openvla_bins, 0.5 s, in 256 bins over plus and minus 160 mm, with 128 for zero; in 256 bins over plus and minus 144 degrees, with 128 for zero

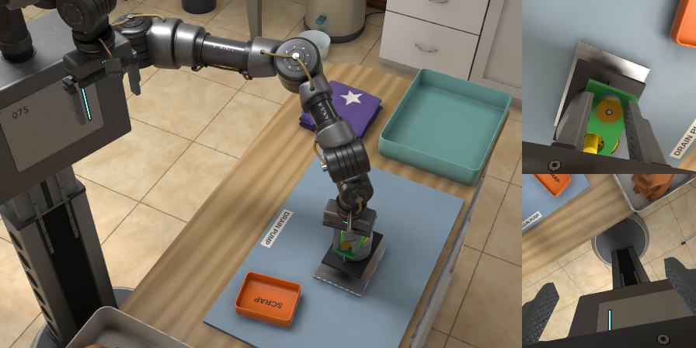R -279 -132 1254, 1 70 72, -73 50 -47, 110. L 201 166 1622, 1 70 72, -94 -24 25, 33. Base. Camera 2281, -1 -70 -72

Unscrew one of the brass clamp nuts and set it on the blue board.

128 128 128 128 128 128 255 128 128 128 129 166 167 77 128 128 128
